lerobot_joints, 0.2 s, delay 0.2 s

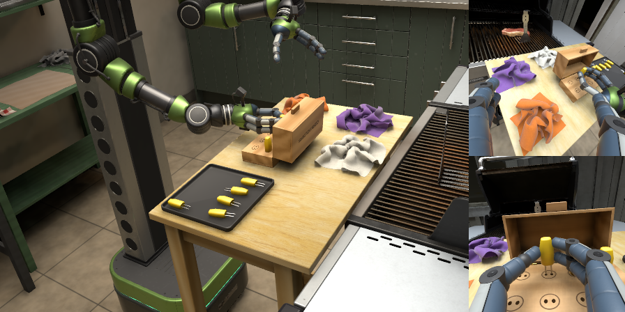R joints -12 -4 68 129 -37 -47, 598 -85 77, 100 0 0, 0 -100 2, 15, tips 0 -16 145, 12 15 146, -12 16 146. L joints 16 -2 101 73 -100 32, 546 141 177, 67 -55 -50, -58 -81 12, 126, tips 0 75 145, 12 -74 147, -12 -74 147. Torso joints 842. Base. Camera 1203 -1117 687, -52 69 -51, 83 54 -11
{"right_j1.pos": -12.4, "right_j2.pos": -4.4, "right_j3.pos": 68.5, "right_j4.pos": 129.1, "right_j5.pos": -36.6, "right_j6.pos": -46.7, "right_grip.pos": 12, "right_thumb_x.pos": 0.0, "right_thumb_y.pos": -16.4, "right_thumb_z.pos": 144.6, "right_index_x.pos": 11.5, "right_index_y.pos": 15.0, "right_index_z.pos": 146.2, "right_middle_x.pos": -11.5, "right_middle_y.pos": 15.6, "right_middle_z.pos": 146.4, "left_j1.pos": 15.8, "left_j2.pos": -1.7, "left_j3.pos": 101.0, "left_j4.pos": 73.2, "left_j5.pos": -99.9, "left_j6.pos": 32.4, "left_grip.pos": 100, "left_thumb_x.pos": 0.0, "left_thumb_y.pos": 75.2, "left_thumb_z.pos": 145.4, "left_index_x.pos": 11.5, "left_index_y.pos": -74.1, "left_index_z.pos": 146.5, "left_middle_x.pos": -11.5, "left_middle_y.pos": -74.1, "left_middle_z.pos": 146.5, "t1.pos": 841.7, "forward.pos": 0.0, "left.pos": 0.0, "turn_left.pos": 0.0}

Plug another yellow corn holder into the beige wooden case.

{"right_j1.pos": -12.4, "right_j2.pos": -4.0, "right_j3.pos": 67.3, "right_j4.pos": 129.8, "right_j5.pos": -37.1, "right_j6.pos": -47.6, "right_grip.pos": 0, "right_thumb_x.pos": 0.0, "right_thumb_y.pos": -7.3, "right_thumb_z.pos": 141.2, "right_index_x.pos": 11.5, "right_index_y.pos": 8.0, "right_index_z.pos": 143.5, "right_middle_x.pos": -11.5, "right_middle_y.pos": 6.8, "right_middle_z.pos": 143.4, "left_j1.pos": 15.8, "left_j2.pos": -1.7, "left_j3.pos": 101.0, "left_j4.pos": 73.2, "left_j5.pos": -99.9, "left_j6.pos": 32.4, "left_grip.pos": 100, "left_thumb_x.pos": 0.0, "left_thumb_y.pos": 75.2, "left_thumb_z.pos": 145.4, "left_index_x.pos": 11.5, "left_index_y.pos": -74.1, "left_index_z.pos": 146.5, "left_middle_x.pos": -11.5, "left_middle_y.pos": -74.1, "left_middle_z.pos": 146.5, "t1.pos": 841.7, "forward.pos": -0.1, "left.pos": 0.0, "turn_left.pos": 0.0}
